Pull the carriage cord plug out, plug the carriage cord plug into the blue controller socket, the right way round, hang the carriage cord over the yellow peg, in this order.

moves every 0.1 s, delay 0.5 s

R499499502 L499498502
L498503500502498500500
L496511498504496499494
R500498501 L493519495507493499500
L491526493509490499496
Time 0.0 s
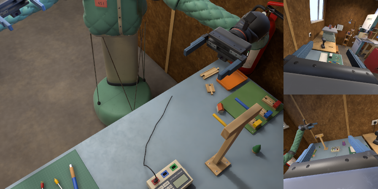C553 R413615410575507434434508425110e286694485 L542616361423507437437505577110e632690482

L490531492511489499500
R499499502 L489534492512488499495
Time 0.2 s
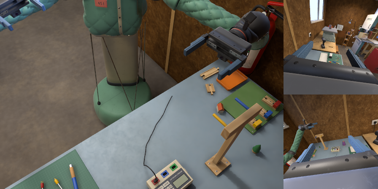C553 R413615410575507434434508425110e286694485 L542616361424508436436504577110e632690483

L488535492513487498500
L488536492513486498496
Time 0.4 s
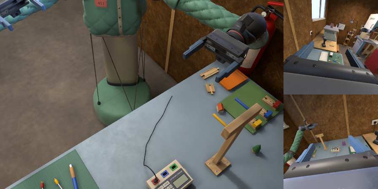C553 R413615410575507434434507425110e286694485 L541620359427512433432501574104e633689484

L488536492513487498500
L489536492513487499496
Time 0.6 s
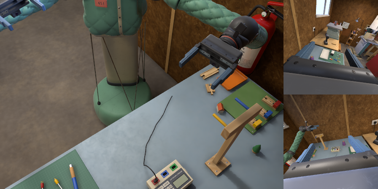C553 R413615410575507434434507425110e286694484 L539626358431516429428497569100e634688484

L489537492514486499500
L489536493514487498495
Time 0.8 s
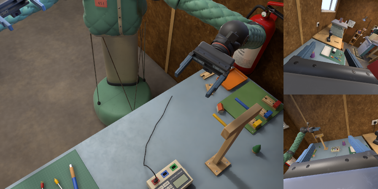C553 R413615410575507434434507425110e286694485 L536636355440525424420490560095e634687484

L489536493513487498500
L489536493513487498496
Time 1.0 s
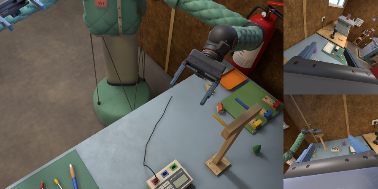C553 R413615410575507434434508425110e286694485 L534644353448533421415486550091e632687481

L489536493513487498500
L489536494513487498495e478505476
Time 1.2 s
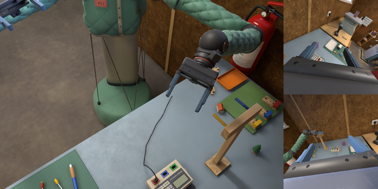C553 R413615410575507434434508425110e286694485 L531652351456542420410481539087e630688478

L489536494513487499500e477504476
L489535494513487499496
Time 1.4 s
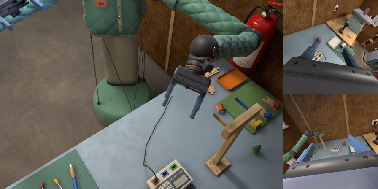C553 R413615410575507434434508425110e286694485 L529660349465550421407479529082e626689474

L489536495513486498500
L489536495513486498495
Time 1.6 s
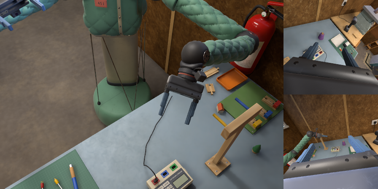C553 R413615410575507434434508425110e286694485 L527669347473558423404477517078e622691470

L489535495513487499500
L489535495514487499496
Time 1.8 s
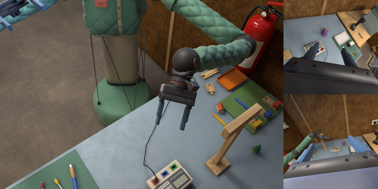C553 R413615410575507434434508425110e286694485 L524677345480566427403477505073e619691465

L490535495514487498500
L490535495513487498496
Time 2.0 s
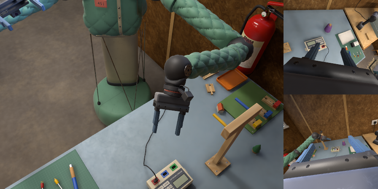C553 R413615410575507434434508425110e286694485 L522685344489573433403478493069e614693460

L489535496512487499500
L489534496512487499496
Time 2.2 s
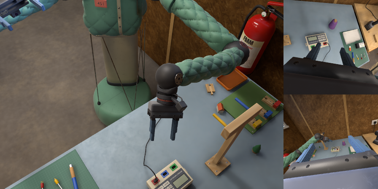C553 R413615410575507434434508425110e286694485 L519693342495579439404480481064e608695456

L490532496512488498500
L491529497511489498500
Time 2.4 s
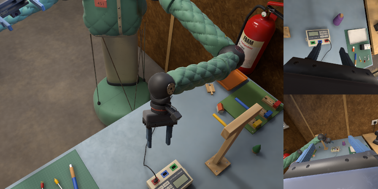C553 R413615410575507434434508425110e286694485 L517702341502585448406484470060e603696451

L492523498509491499500
L494519499508493500500
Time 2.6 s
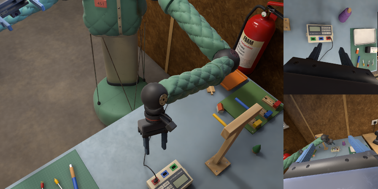C553 R413615410575507434434508425110e286694485 L514710339507590457410487459056e597698448

L496512500505495500500
L500504501502498500497
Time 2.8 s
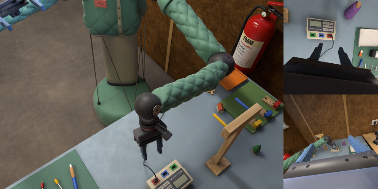C553 R413615410575507434434508425110e286694485 L512717338512593466414493450052e590700444

L500499501500500500497
L501498501499500500497
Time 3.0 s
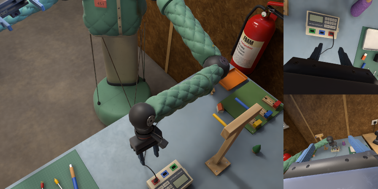C553 R413615410575507434434508425110e286694484 L510723337515595474418497443052e586701442

hold
L501498501500500500500
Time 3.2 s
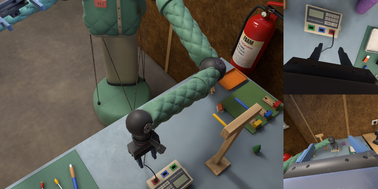C553 R413615410575507434434508425110e286694484 L509726337515596479420500441052e584702441

hold
hold
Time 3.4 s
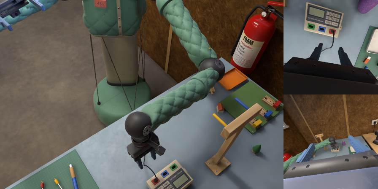C553 R413615410575507434434508425110e286694484 L509726337516597479420500440049e583702440

L501499501
hold
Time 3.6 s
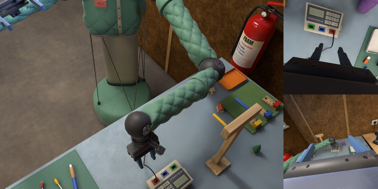C553 R413615410575507434434508425110e286694485 L509726337516596479420500440049e583702440

hold
L502497502
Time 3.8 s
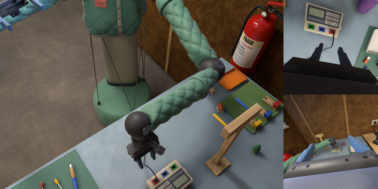C553 R413615410575507434434508425110e286694485 L508726337516597479420500440049e582702440

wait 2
L501499501
hold
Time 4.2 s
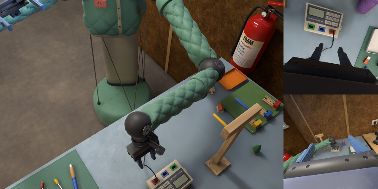C553 R413615410575507434434508425110e286694484 L508726337516596479420500440049e582702440

L502500500500500500497
L504505497500500500497
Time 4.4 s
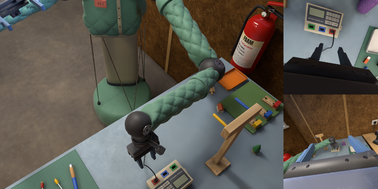C553 R413615410575507434434508425110e286694484 L509726337516596479420500440049e583702440

L508511492500500500493
L513520485
L516526481500500501495
L516528481
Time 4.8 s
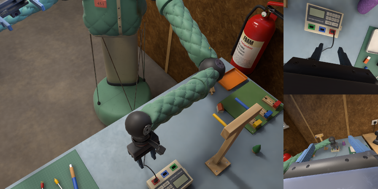C553 R413615410575507434434508425110e286694484 L509726337516596479420500440049e583702440

L514525484
L509518491
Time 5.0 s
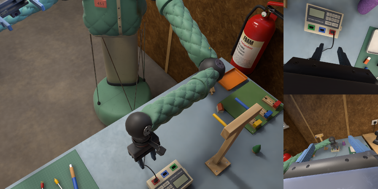C553 R413615410575507434434508425110e286694484 L510728336516597479420500440041e583703440

L504512496
L502505499
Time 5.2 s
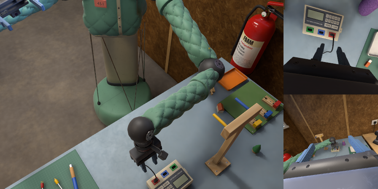C553 R413615410575507434434508425110e286694484 L513733332516597480420500440036e582704440

L501501501
hold
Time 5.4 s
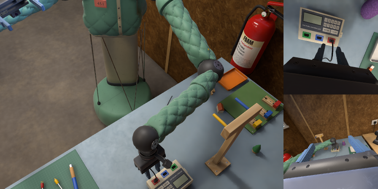C553 R413615410575507434434508425110e286694484 L515738329515597480420500440036e582705441

L501499501500500500464
hold
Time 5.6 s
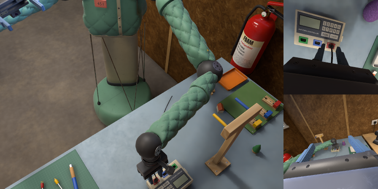C553 R413615410575507434434508425110e286694485 L517743326515597480420500440036e581706441

hold
hold
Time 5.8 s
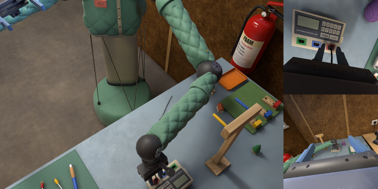C553 R413615410575507434434508425110e286694485 L518744325515597480420500440036e581707441

hold
hold
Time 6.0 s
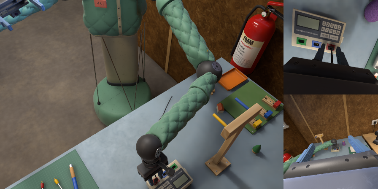C553 R413615410575507434434508425110e286694485 L517745326515597479420500440036e581707441

L501494501
L501490501
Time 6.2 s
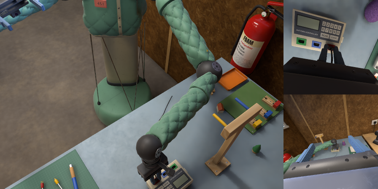C553 R413615410575507434434508425110e286694485 L517745325515597480420500440017e581707441

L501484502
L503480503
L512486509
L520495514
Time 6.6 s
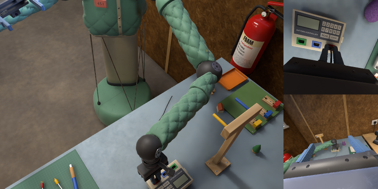C553 R413615410575507434434508425110e286694485 L518745325515597480420500440017e581707441

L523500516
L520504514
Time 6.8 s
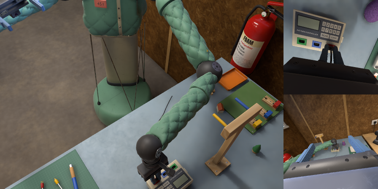C553 R413615410575507434434508425110e286694485 L518742325515597480420500440017e581706440

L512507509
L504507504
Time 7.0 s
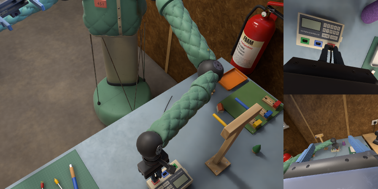C553 R412615410575507434434508425110e286694485 L520738327516597479420500440018e583705441

L501504502
hold
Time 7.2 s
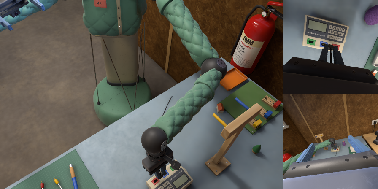C553 R413615410575507434434508425110e286694484 L524739331515597479420500440017e588705445

hold
hold
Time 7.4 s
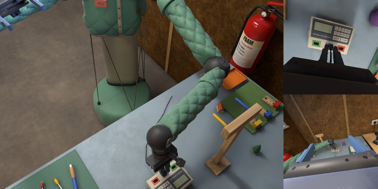C553 R413615410575507434434508425110e286694485 L527740332515597479420500440017e590706446

L501500501
L501501500
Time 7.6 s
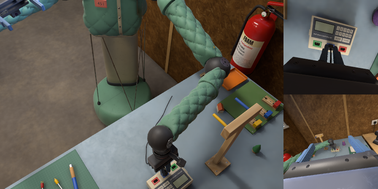C553 R413615410575507434434508425110e286694485 L527742333515597480420500440017e591707447

L501503500
L501506501
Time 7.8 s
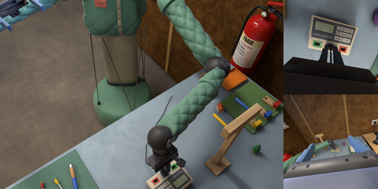C553 R413615410575507434434508425110e286694485 L527742333515597480420500440017e591707447

L501509501
L502511501
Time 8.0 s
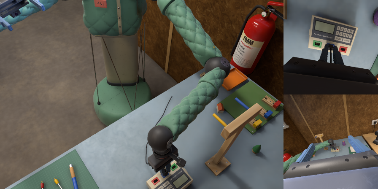C553 R413615410575507434434508425110e286694484 L527742333515597480420500440017e591707447

L502514501
L502516501
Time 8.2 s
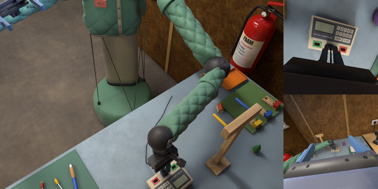C553 R413615410575507434434508425110e286694485 L527742333515597479420500440017e591707447

L502516500
L502513500
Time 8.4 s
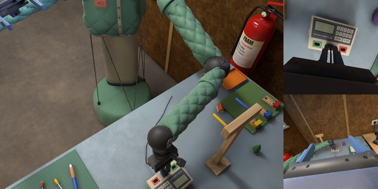C553 R412615410575507434434508425110e286694485 L527742333516596479420500440017e591707447

L502510500
L503508500
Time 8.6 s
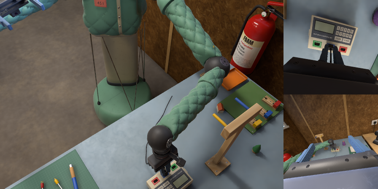C553 R412615410575507434434508425110e286694484 L527742333515596479420499440017e591707447

L503506500
L503504500
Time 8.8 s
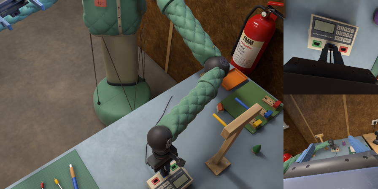C553 R412615410575507434434508425110e286694484 L527743333516597479420500440017e591707447

hold
hold
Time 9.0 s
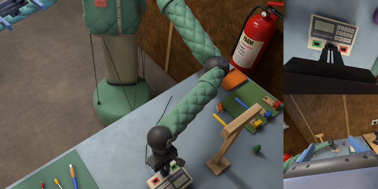C553 R413615410575507434434508425110e287694484 L527743333516597479420500440017e591707447

L502499500500500500500
L501496501501500501500
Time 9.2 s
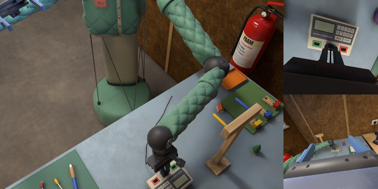C553 R413615410575507434434508425110e286694484 L527743333515597480420500440017e591707447

L501495501504500503500
L500495502508500506500
